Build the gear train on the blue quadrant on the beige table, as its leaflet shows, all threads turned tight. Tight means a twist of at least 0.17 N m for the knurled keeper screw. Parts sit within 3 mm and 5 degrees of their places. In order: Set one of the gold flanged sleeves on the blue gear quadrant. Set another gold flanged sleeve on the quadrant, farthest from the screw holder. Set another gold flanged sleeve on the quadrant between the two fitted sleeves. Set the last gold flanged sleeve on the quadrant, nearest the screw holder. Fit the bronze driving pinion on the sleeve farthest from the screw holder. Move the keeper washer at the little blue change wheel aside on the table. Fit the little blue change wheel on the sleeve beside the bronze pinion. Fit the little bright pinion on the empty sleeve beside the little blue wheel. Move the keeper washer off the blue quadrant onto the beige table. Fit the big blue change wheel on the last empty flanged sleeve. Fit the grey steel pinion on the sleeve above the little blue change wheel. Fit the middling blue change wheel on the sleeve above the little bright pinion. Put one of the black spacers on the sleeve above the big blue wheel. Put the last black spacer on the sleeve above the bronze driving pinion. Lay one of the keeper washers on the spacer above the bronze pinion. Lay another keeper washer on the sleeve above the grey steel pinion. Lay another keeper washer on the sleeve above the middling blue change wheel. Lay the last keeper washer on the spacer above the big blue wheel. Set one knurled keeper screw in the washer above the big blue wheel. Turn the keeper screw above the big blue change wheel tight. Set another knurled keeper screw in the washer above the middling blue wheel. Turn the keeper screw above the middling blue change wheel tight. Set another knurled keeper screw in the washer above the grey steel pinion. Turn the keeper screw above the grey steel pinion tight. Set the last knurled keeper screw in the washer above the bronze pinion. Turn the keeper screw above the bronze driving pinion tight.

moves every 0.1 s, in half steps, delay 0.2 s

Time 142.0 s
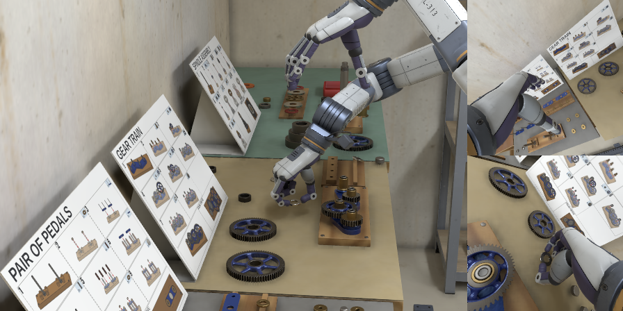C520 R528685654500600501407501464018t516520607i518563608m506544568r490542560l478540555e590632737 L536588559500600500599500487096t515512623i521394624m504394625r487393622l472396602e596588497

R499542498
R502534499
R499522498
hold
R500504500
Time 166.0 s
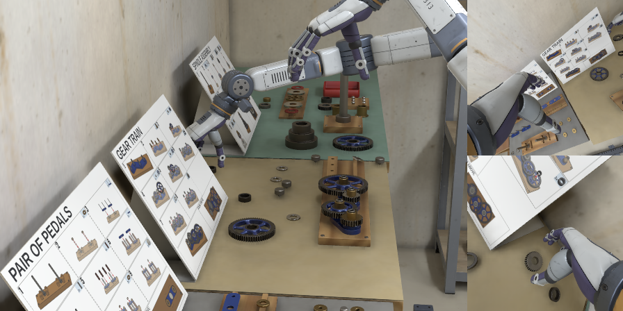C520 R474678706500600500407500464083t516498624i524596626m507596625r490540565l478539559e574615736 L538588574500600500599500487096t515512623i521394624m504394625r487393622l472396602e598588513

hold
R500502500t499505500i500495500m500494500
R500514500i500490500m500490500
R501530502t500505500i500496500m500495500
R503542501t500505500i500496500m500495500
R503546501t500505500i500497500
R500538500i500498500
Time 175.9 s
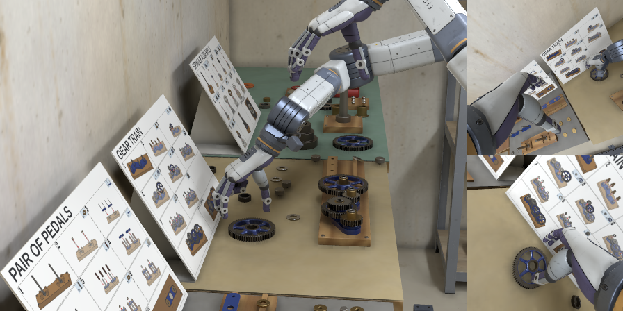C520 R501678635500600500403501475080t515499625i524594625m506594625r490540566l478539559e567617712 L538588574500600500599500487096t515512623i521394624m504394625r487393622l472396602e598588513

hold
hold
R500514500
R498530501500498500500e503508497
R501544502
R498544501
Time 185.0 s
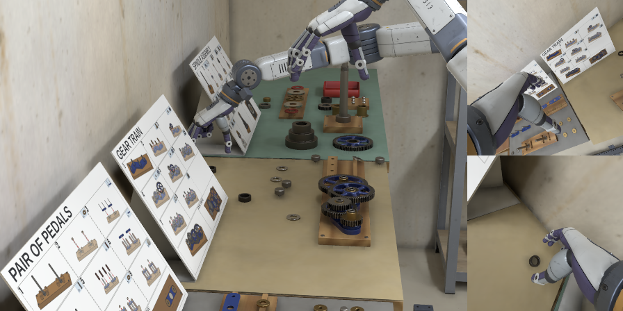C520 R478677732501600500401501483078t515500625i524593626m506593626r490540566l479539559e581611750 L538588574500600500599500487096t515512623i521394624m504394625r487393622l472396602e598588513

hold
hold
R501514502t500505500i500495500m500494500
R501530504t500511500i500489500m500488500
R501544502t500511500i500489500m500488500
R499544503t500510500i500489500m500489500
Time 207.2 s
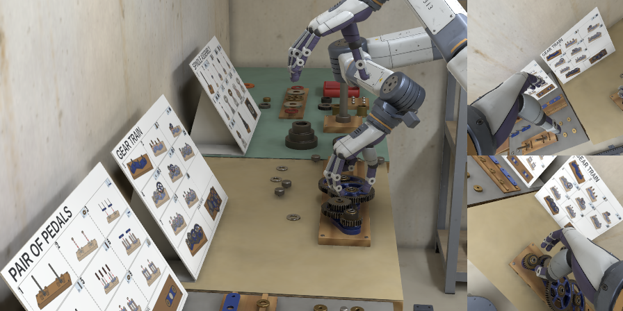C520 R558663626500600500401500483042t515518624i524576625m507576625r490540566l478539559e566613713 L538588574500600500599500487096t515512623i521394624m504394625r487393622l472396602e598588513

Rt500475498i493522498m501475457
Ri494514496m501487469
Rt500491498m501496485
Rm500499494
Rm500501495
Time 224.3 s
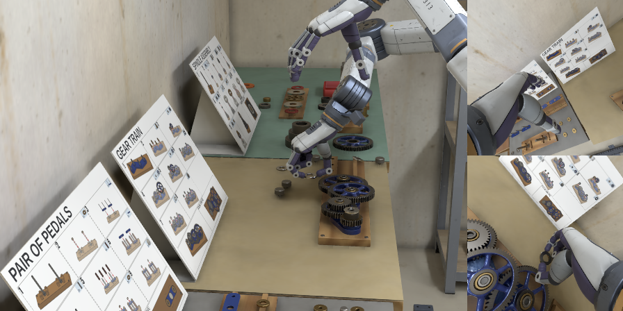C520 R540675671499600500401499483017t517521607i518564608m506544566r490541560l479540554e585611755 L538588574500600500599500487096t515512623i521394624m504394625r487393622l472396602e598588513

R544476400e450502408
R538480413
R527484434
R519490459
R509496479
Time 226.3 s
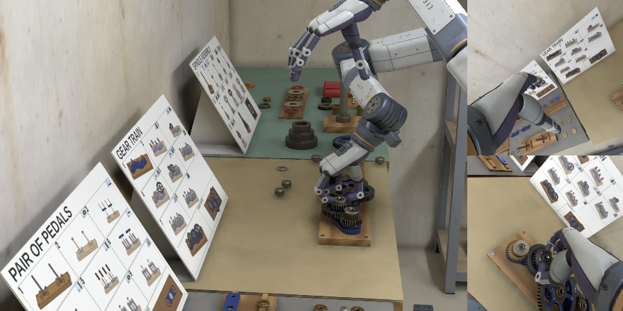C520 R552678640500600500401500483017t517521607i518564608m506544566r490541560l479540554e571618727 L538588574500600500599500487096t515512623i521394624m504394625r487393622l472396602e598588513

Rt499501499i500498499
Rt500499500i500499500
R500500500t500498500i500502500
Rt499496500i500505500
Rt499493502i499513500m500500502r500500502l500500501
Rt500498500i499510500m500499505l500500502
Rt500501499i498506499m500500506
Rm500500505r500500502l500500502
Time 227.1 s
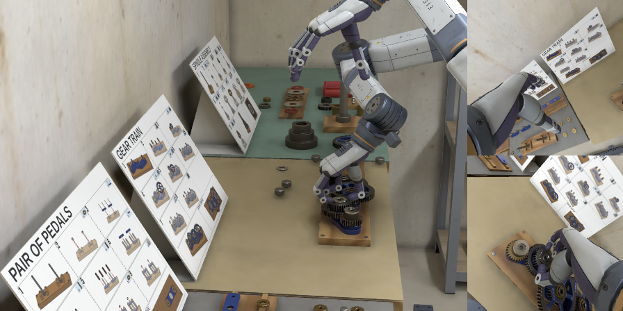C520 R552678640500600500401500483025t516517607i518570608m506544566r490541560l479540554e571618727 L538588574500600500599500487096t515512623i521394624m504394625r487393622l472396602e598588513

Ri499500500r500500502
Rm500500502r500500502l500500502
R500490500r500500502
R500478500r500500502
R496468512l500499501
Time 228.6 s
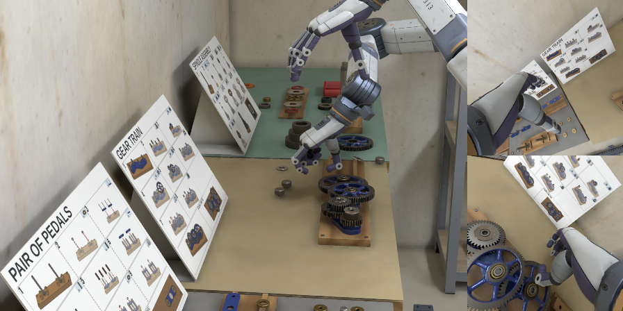C520 R543673675500600500401500483026t516518606i516576608m506544574r490540566l479540560e588609759 L538588574500600500599500487096t515512623i521394624m504394625r487393622l472396602e598588513

R466510620
R466510620
R467510617e556482535
R467512617e549482529
R467514617e540484521
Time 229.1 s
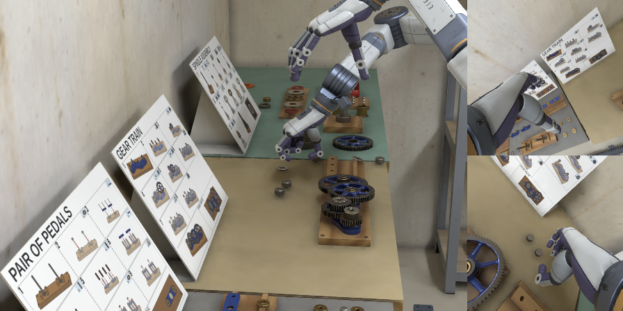C520 R534675704500600500402500483026t516518606i516576608m506544574r490540566l479540560e606605774 L538588574500600500599500487096t515512623i521394624m504394625r487393622l472396602e598588513

R470520607
R474528591
R481532563
R491528533
R496520512
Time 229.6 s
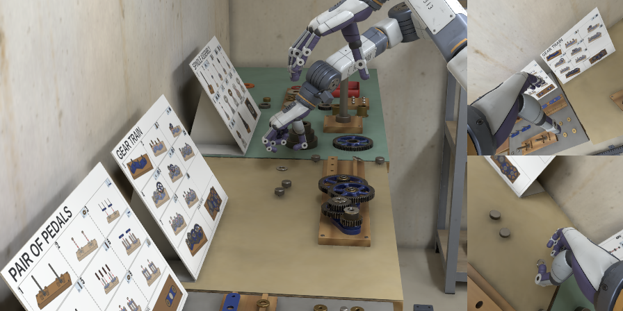C520 R527679731500600500401500483026t516518606i516576608m506544574r490540566l479540560e615602779 L538588574500600500599500487096t515512623i521394624m504394625r487393622l472396602e598588513

R499510503
R498504501
hold
hold
hold
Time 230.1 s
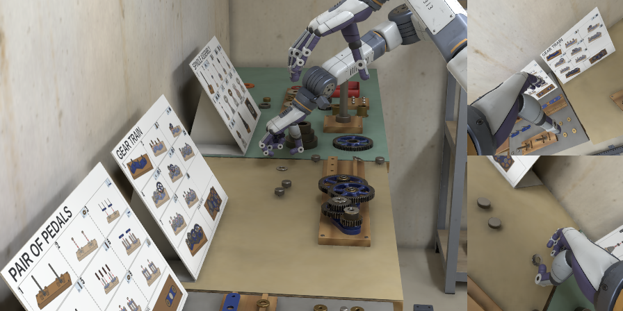C520 R526684736499600500401499483026t516518606i516576608m506544574r490540566l479540560e615603779 L538588574500600500599500487096t515512623i521394624m504394625r487393622l472396602e598588513

R502510499
R502522499
R500536500
R499540498
R499536498
R500526500
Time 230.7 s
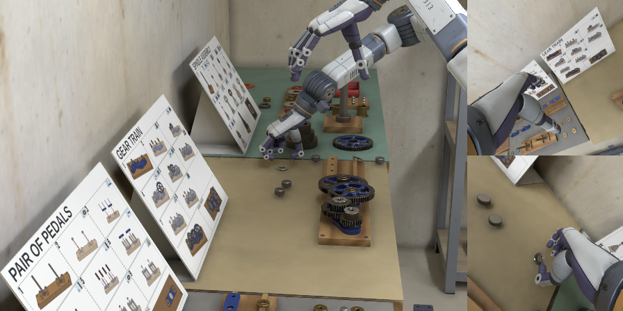C520 R526688736500600500401499483026t516518606i516576608m506544574r490540566l479540560e615605778 L538588574500600500599500487096t515512623i521394624m504394625r487393622l472396602e598588513

R500518500
R500514500
hold
hold
hold
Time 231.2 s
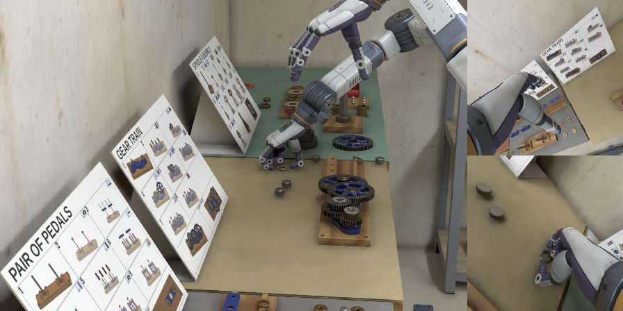C520 R526694735499600500401499483026t516518606i516575607m506544574r490540566l479540560e613608777 L538588574500600500599500487096t515512623i521394624m504394625r487393622l472396602e598588513

Rt501504500i501495500
hold
Rt501504500
Ri500496500
Ri500496501
Rt500502501i500496501
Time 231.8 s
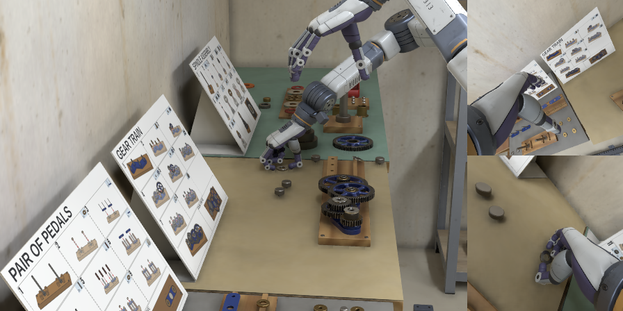C520 R526694735499600500401499483021t516521606i517571607m506544574r490540566l479540560e613608777 L538588574500600500599500487096t515512623i521394624m504394625r487393622l472396602e598588513

Rt500504501i500496501
Rt501504500i501495500
Rt500502500i500499500
Rt500502499i500497499m500500499r500500499l500500499
Rm500500497r500500497l500500497
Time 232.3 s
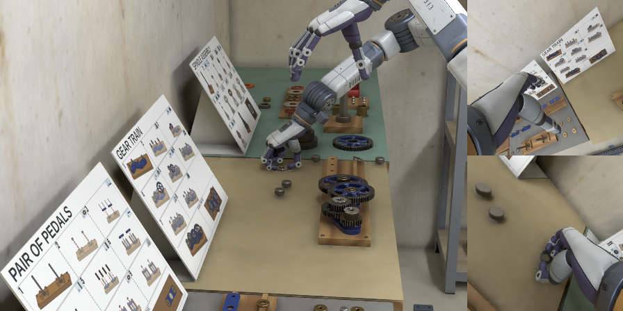C520 R526694735499600500401499483016t517524607i517566608m506544574r490540566l479540560e613608777 L539588574500600500599500487096t515512623i521394624m504394625r487393622l472396602e598588513

R501500502
R501494502m500500497r500500497l500500498
R501486502m500500497r500500497l500500498
R502480499
R504472494i501496498m500500497r500501498l500501498e501480504
R508466482e501478504
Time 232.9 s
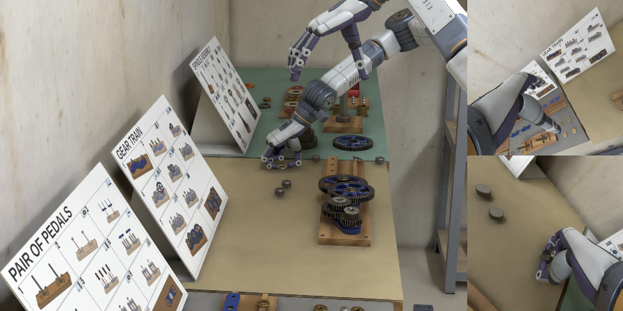C520 R526692736500600500401500483015t517525607i517567608m506544569r490540561l478540556e614607778 L538588574500600500599500487096t515512623i521394624m504394625r487393622l472396602e598588513

R519462454e503488503
R533462428r499501499e500496500
R543468409e492504495
R546470400
R549474396499500498500
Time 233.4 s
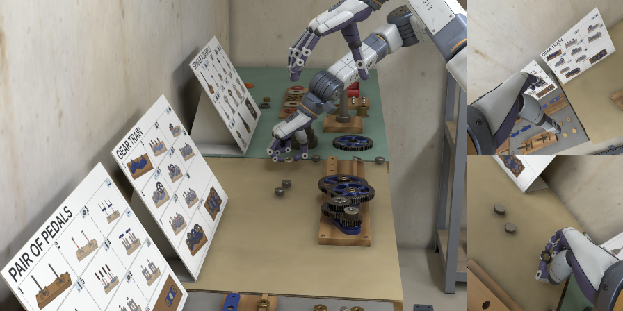C520 R530684726499600500401499483015t517524607i518567608m506544567r490541559l478541554e615604778 L538588574500600500599500487096t515512623i521394624m504394625r487393622l472396602e598588513

R547476397
R547476397
R547478397e449514468
R549476398e443510462
R549476396e435512452
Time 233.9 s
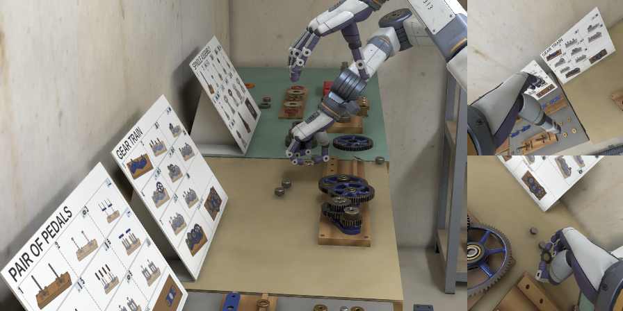C520 R542677700500600500401500483015t517524607i518567608m506544567r490541559l478541554e608607775 L538588574500600500599500487096t515512623i521394624m504394625r487393622l472396602e598588513

R547476397e432518444
R547478397e428520433
R548478399e427516425
R545478404e429512420
R541480414
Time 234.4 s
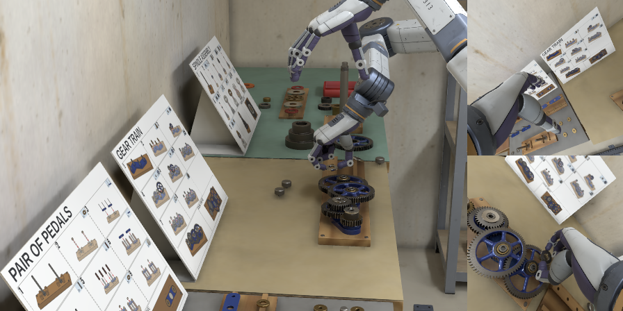C520 R553672675500600500401500483015t517524607i518567608m506544567r490541559l478541554e593611763 L538588574500600500599500487096t515512623i521394624m504394625r487393622l472396602e598588513

R533484430
R522488451
R514494469
R506500487
R499504498
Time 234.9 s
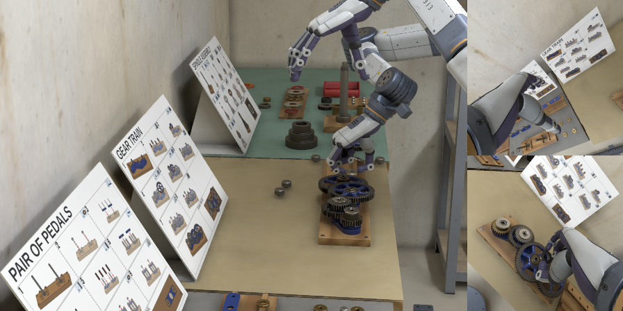C520 R561668658500600500401500483015t517524607i518567608m506544567r490541559l478541554e579614746 L538588574500600500599500487096t515512623i521394624m504394625r487393622l472396602e598588513

R497506503
hold
R498504501
hold
R500500500
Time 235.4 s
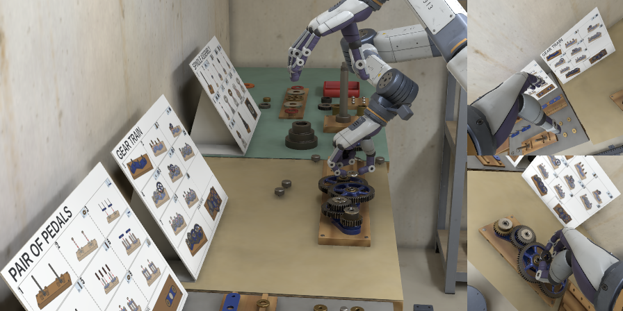C520 R561668657500600500401500483015t517524607i518567608m506544567r490541559l478541554e578615745 L538588574500600500599500487096t515512623i521394624m504394625r487393622l472396602e598588513

hold
hold
R500514500
R502528499
R502540499
R502540499e505520496
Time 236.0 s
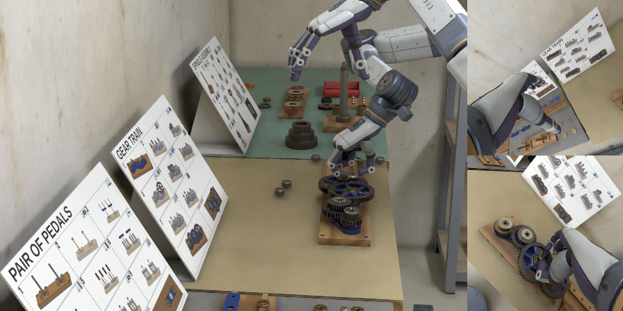C520 R561670657500600500401500483015t517524607i518567608m506544567r490541559l478541554e579615745 L538588574500600500599500487096t515512623i521394624m504394625r487393622l472396602e598588513

R502532499e502510499
R500522500e501508497
hold
R500504500
hold
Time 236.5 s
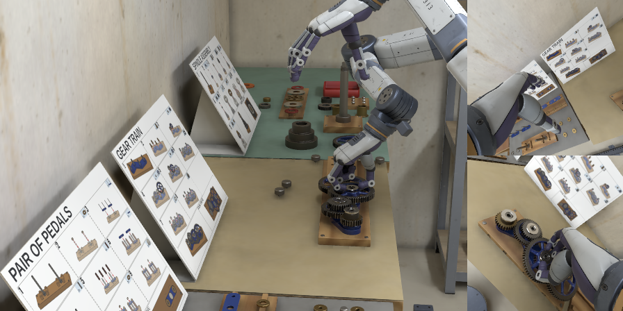C520 R561678657500600500401500483015t517524607i518567608m506544567r490541559l478541554e579619744 L538588574500600500599500487096t515512623i521394624m504394625r487393622l472396602e598588513

hold
Rt500501499i500498499
R500500500t500500501i500499500
Rt500498500i500502500
Rt500495501i500504500
R500500500t499492500i499509500m500500502r500500502l500500501
Rt499496499i499507500m500500504r500500503l500500502
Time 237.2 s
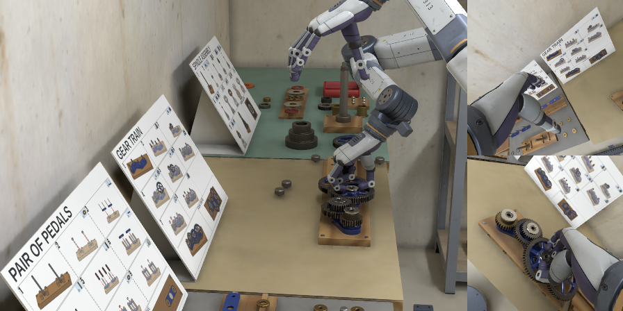C520 R562678657500600500401500483016t517524607i517567608m506544567r490541559l478541554e580620744 L538588574500600500599500487096t515512623i521394624m504394625r487393622l472396602e598588513

Rm500500505r500500503
Rm500500504r500500503l500500502
Rm500500503
R500498500r500500502l500500501
R500490500m500500501r500500502l501500501
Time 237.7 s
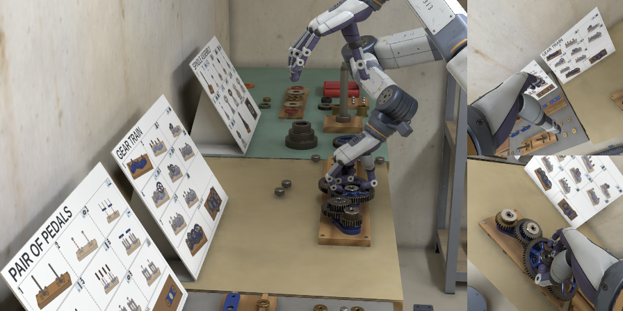C520 R562678657500600500401500483026t516518606i516576608m506543572r490541563l478541556e580620744 L538588574500600500599500487096t515512623i521394624m504394625r487393622l472396602e598588513

R500478500
R500470506503498501500r500499501
R503468518503492501500r500499501l500499501
R507474536505482502500
R511484553507470502500e538460567
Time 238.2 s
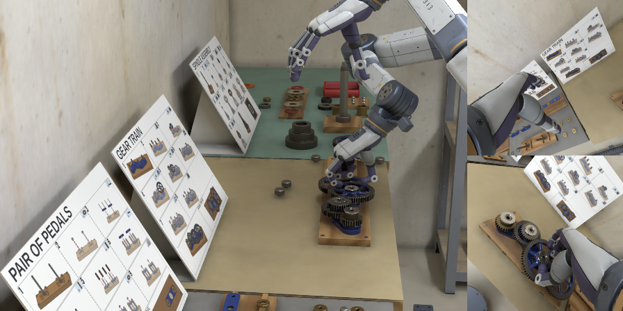C520 R562674657500600500402500482026t516518606i516576608m506543574r490541565l478541558e579618745 L538588574500600500599500487096t515512623i521394624m504394625r487393622l472396602e598588513

R512494566510464503500e552456581
R512500572508462505500l501499501e565456582
R515504574509460507500e577462585
R516504571508460505500
R514504572508460505500
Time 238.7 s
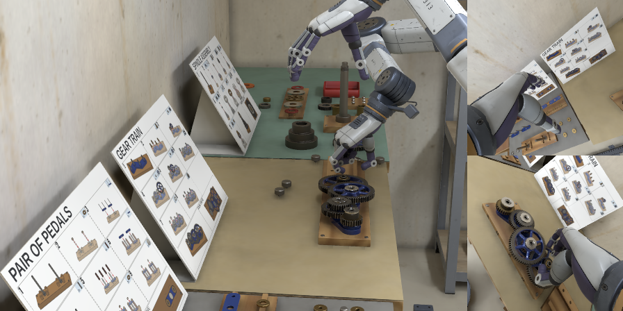C520 R564671670496600506408499460026t516518606i516576608m506543574r490540566l478539559e589609760 L538588574500600500599500487096t515512623i521394624m504394625r487393622l472396602e598588513

R513504574507460508500
R515504574507460508500
R515506574507460508500
R515506574507460508500
R513506574505460509500
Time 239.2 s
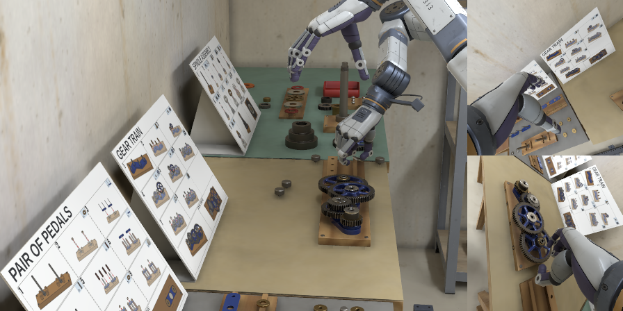C520 R567672688487599510427498431026t516518606i516576608m506543574r490540566l479539560e612601777 L538588574500600500599500487096t515512623i521394624m504394625r487393622l472396602e598588513

R515504574505460509500
R513504570504462509500
R513504568504464509500
R512504566504464509500
R511504564503464507500
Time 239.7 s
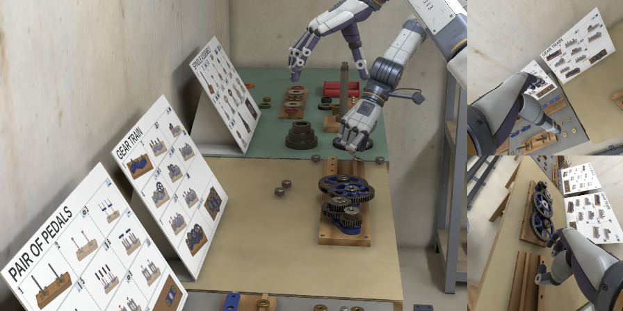C520 R571673706477597509454497411026t516518606i516576608m506543574r490540566l479539560e636595785 L538588574500600500599500487096t515512623i521394624m504394625r487393622l472396602e598588513

R513504568501464508500
R514504572502462510500
R515504574500460511500
R513506574500458511500
R512510572498460511500
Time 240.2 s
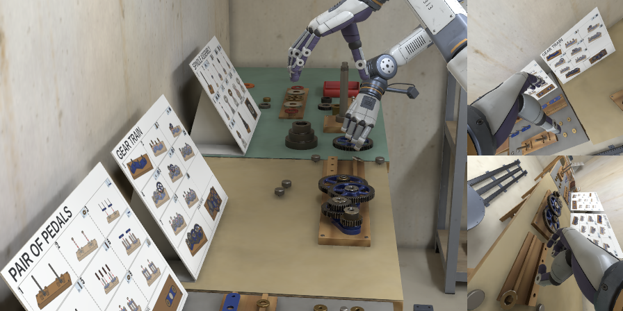C520 R574673722468595502482496402026t516518606i516576608m506543574r490540566l479539560e654597786 L538588574500600500599500487096t515512623i521394624m504394625r487393622l472396602e598588513

R511512569498462511500
R511520558499468509500
R508526544500476506500
R505528526501486502500
R500524513501492502500
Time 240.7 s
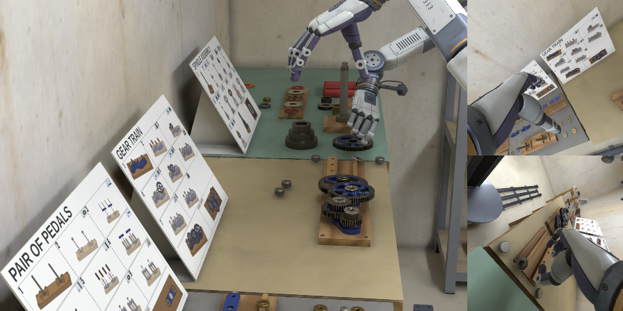C520 R577676739460591489514494401026t516518606i516576608m506543574r490540566l479539560e660598785 L538588574500600500599500487096t515512623i521394624m504394625r487393622l472396602e598588513

R500516504
R500508500
hold
hold
R500500500
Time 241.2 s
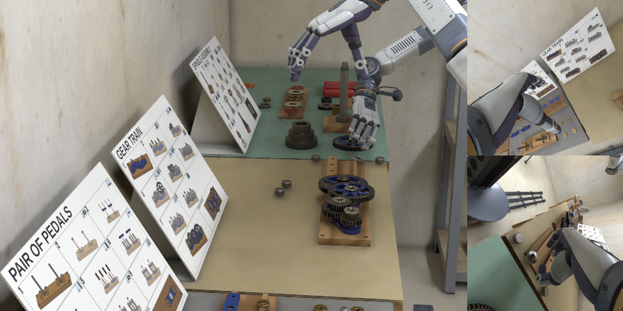C520 R577681742460590487521495402026t516518606i516576608m506543574r490540566l479539560e657598786 L538588574500600500599500487096t515512623i521394624m504394625r487393622l472396602e598588513

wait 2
R501516502498500501500
R501532502
R501542502498500501500
R500540500499500503500
R500532500
R500522500
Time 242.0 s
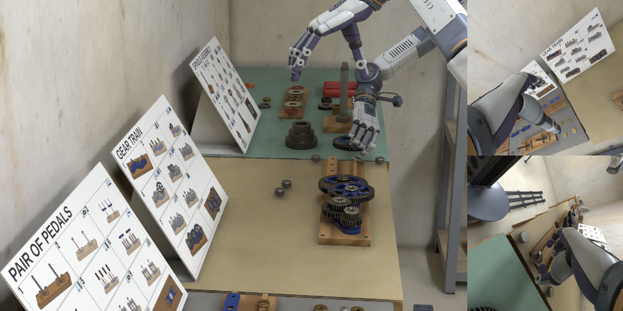C520 R577686742459590486521494402026t516518606i516576608m506543574r490540566l479539560e654598786 L538588574500600500599500487096t515512623i521394624m504394625r487393622l472396602e598588513

R500512500
hold
hold
hold
Rt501505500i500495500
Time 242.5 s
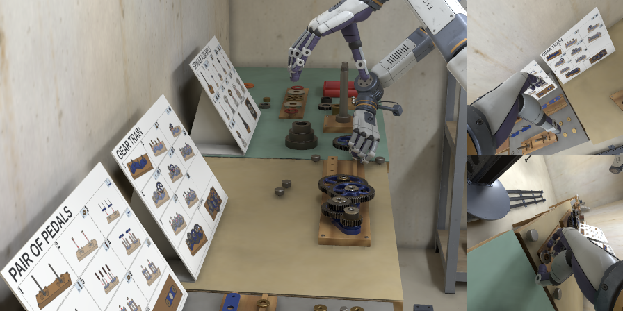C520 R577691742458590486521494402026t516518606i516576608m506543574r490540566l479539560e651598786 L538588574500600500599500487096t515512623i521394624m504394625r487393622l472396602e598588513

hold
Ri501495500
Ri501495500
Ri501495500
Rt499496500i500495500
Rt500499500i500499500
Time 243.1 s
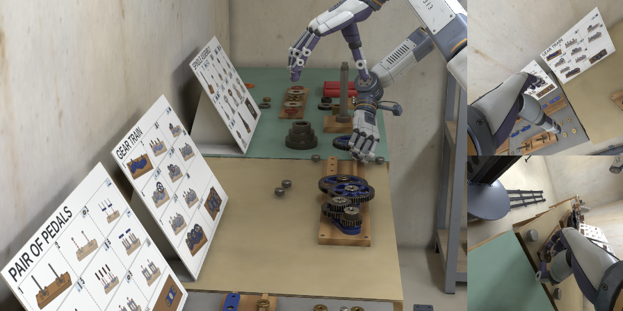C520 R577691742458590485521494402017t517523606i517568608m506543574r490540566l479539560e651598786 L538588574500600500599500487096t515512623i521394624m504394625r487393622l472396602e598588513

Rt500503499i500498499m500500499r500500498l500501499
R500496500m500500497r500500497l501500497
R500490500t500504499i500497499l501500497
R500484500m500500497r500500497
R500480500i501496499m500500497r500500497l500500498
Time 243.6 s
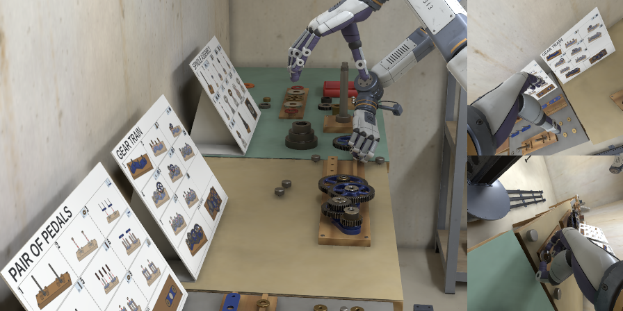C520 R577690742458590485521494402016t517524606i517566608m506543572r490540564l479539558e651598786 L538588574500600500599500487096t515512623i521394624m504394625r487393622l472396602e598588513

R498474494499500498500m500500497
R496466484500502496500i501496498r500501498l500501498
R491462459504504492500
R482462428506508487500t500502500i500498500r500502499l500501500
R473464399506512483500r500501500
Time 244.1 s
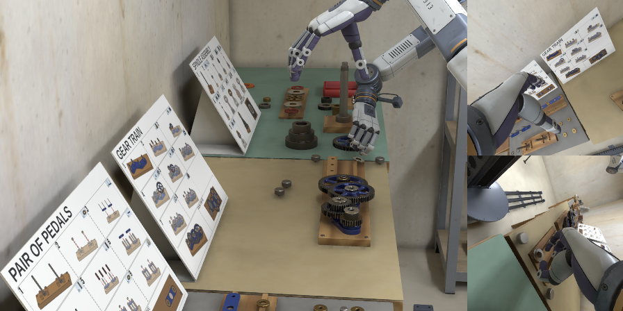C520 R577684741460591486520494402012t517526605i518563607m506543568r490540560l479540555e654598786 L538588574500600500599500487096t515512623i521394624m504394625r487393622l472396602e598588513

R468468386505514479500t501504501i500497501m500500507r500499506l500499505e423496499 Le500498500
R468472382505516479500t501504501i500496501r500499506e405494493
R470474379504516477500t500504501i500496501e388490486
R478478412503512484500t500504500i501495500e413486484
Rt500504500i501495500e460490489
